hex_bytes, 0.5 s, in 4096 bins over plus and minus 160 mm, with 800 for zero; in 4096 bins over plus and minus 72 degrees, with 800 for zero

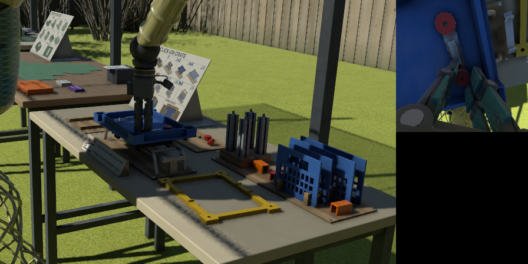R -142 434 1582, 0 100 0, 0 0 -100, 23. Base. Camera 562, 1 27 96, 100 -5 0

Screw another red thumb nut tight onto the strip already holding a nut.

80D7F98007F97FD8E2E3D800800800
